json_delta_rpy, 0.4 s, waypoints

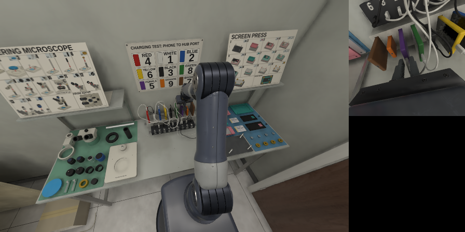R 639 -56 175, 46 0 -89, -1 100 0, 16. Base. Head -12 48. Camera 19 137 762, 65 -14 -74, -21 -98 0

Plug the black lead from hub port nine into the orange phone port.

{"arm": {"position": {"x": -16.3, "y": 0.7, "z": 11.8}, "rotation": {"roll": -0.3, "pitch": 1.2, "yaw": 0.0}}, "base": {"forward": 0.1, "left": -0.1, "turn_left": 0.0}, "head": {"pan": -0.1, "tilt": 0.0}}
